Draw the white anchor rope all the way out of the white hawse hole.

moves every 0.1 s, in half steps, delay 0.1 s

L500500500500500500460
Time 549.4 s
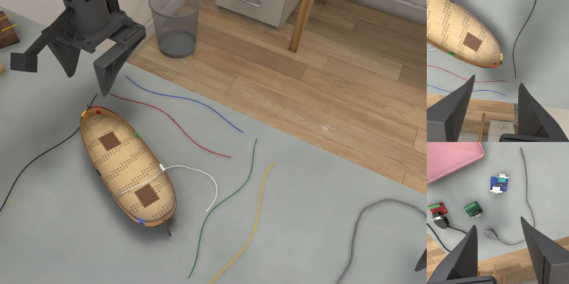C556 R577611273500600501416499554075 L451611352501600500415501553075

L508500496500506500460
L523500487500514500460
L543500478500526500500
L562500467500536500500
L578500458500542502500
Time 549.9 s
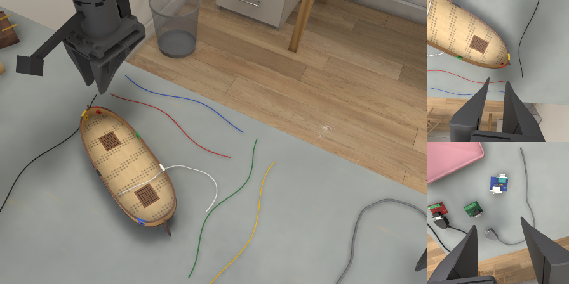C556 R577611273500600501416499554075 L459611348501600500424501565028

L592500449500544502500
L595508445500544502500
L595520445500544502500
L590538450500544502500
L582556454500544502500
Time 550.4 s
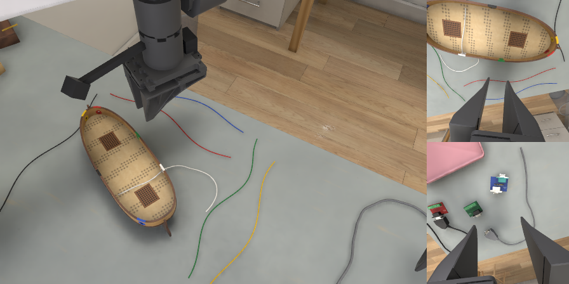C556 R577611273500600501416499554075 L481614336501600500451501587028

L568564463500542502500
L555568473502544502500
L537560482502538500500
L527548487500532500500
L516530493500520502500
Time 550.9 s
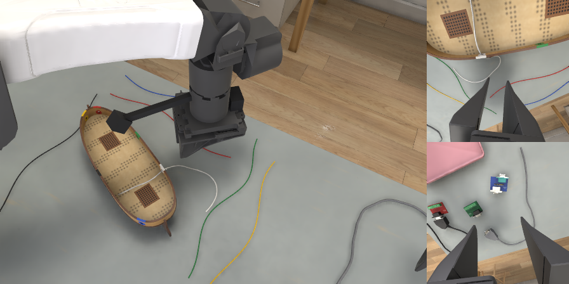C556 R577611273500600501416499554075 L493628330501600500480500598028

L508516498500510502500
hold
hold
L502504502
L504520500
L506540500
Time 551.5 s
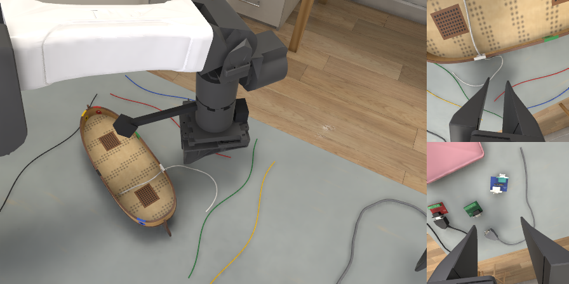C556 R577611273500600501416499554075 L494630329500600499484500599028

L504550500502502500500
L502548500
L502538500
L502528500
L500516500
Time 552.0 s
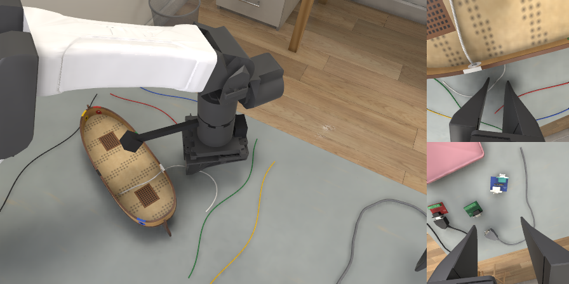C556 R577611273500600501416499554075 L495639329500600500485500599028

hold
L498510502500500502472
hold
L500510500
hold
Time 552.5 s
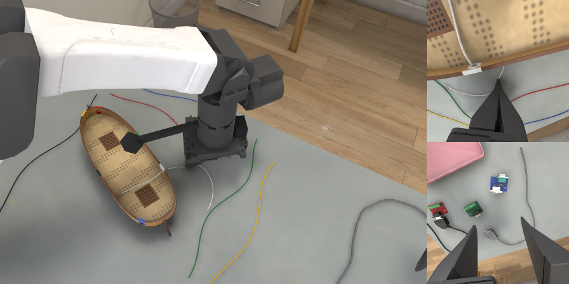C556 R577611273500600501416499554075 L495640329500600500485500599000

L502502502502500498500
L506492502504500494500
L514476499505500488500
L524456499507500482500
L538446496507500478500
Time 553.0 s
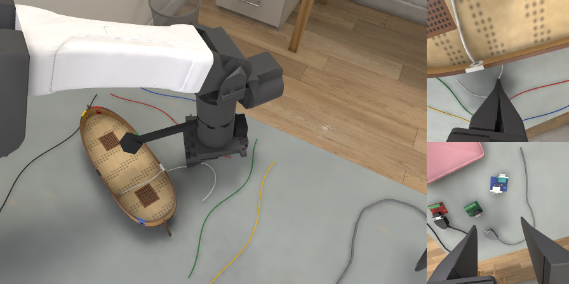C556 R577611273500600501416499554075 L497636329507600503485498599000

L554448493507500476500
L572458489507500476500
L584472488507498474500
L590486488507498476500
L589496486507500476500
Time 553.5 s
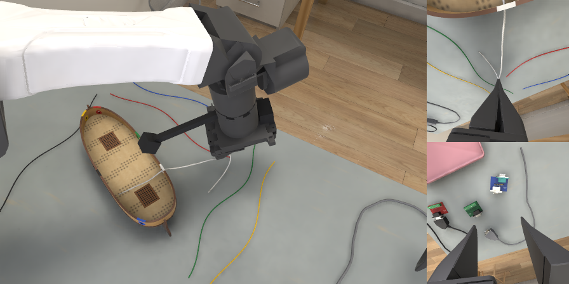C556 R577611273500600501416499554075 L513627327526596509484495599000

L589498486507500478500
L587498486507500478500
L586498488507500478500
L578498488507500476500
L566498491507500478500
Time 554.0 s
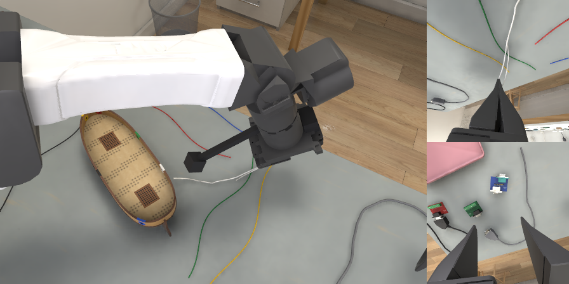C556 R577611273500600501416499554075 L533627323543589513484493598000

L552498493505498482500
L534500496504498490500
hold
hold
L504500502
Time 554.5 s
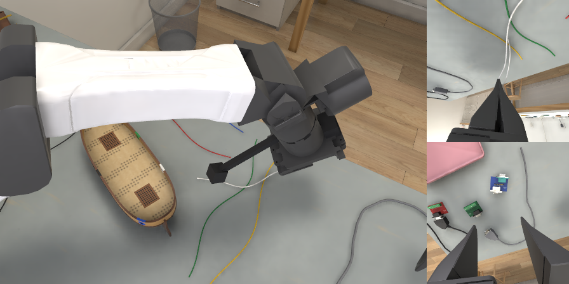C556 R577611273500600501416499554075 L539626322550585516483492598000

hold
hold
hold
hold
L500520502
L500536502
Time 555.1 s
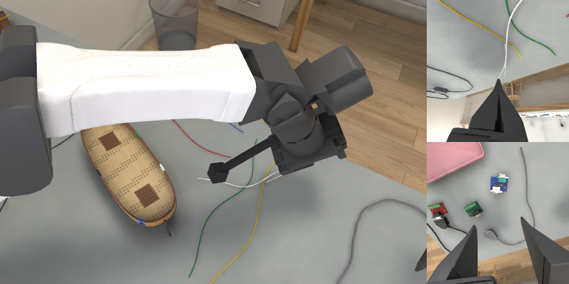C556 R577611273500600501416499554075 L540626322550585516483492598000

L500548500
L502548500
L500540502
L500530502
L500518500
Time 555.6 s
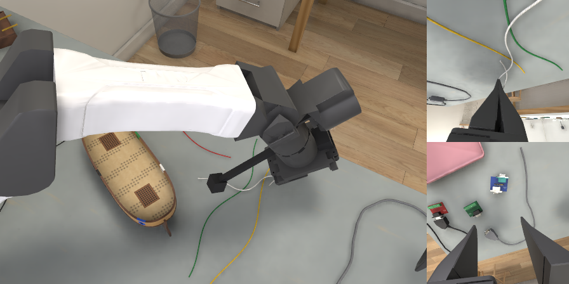C556 R577611273500600501416499554075 L540635322550585516483492598000

L500510502500500498524
hold
L502502498500500500500
hold
L500496500
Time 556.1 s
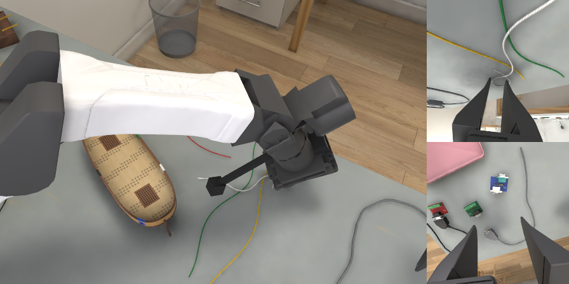C556 R577611273500600501416499554075 L540637323550585516483492598024

L500484498
L498468496
L492444496
L484426493500500500540
L473420489500500500540
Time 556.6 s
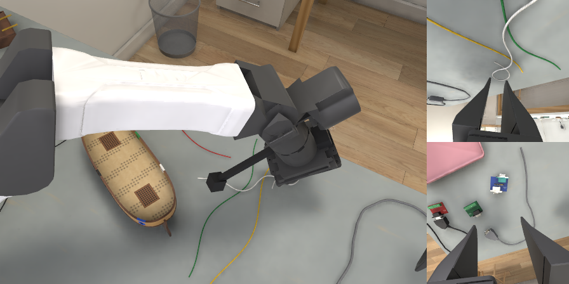C556 R577611273500600501416499554075 L539630323550585516483492598024

L467428488500500500540
L467442488500500500529
L474460491
L484478495
hold
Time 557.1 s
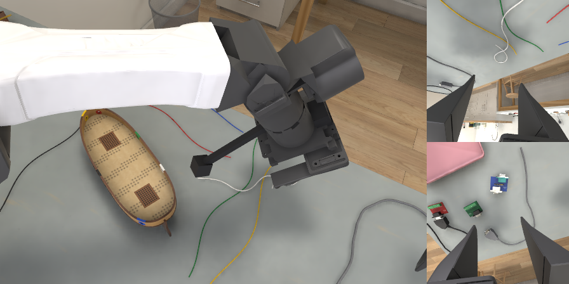C556 R577611273500600501416499554075 L533617320551585516483491598075

hold
hold
hold
hold
hold
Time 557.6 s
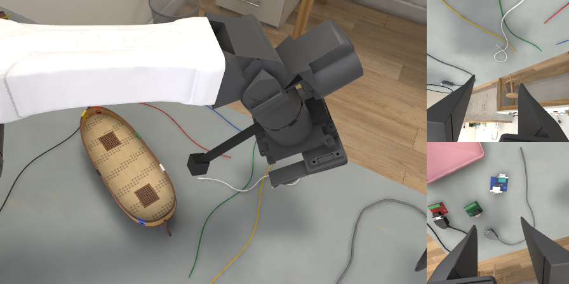C556 R577611273500600501416499554075 L533616320551585516483491598075

hold
hold
hold
hold
hold
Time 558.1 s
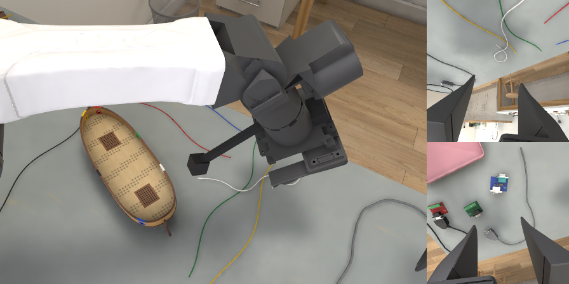C556 R577611273500600501416499554075 L533616320551585516483491598075

done
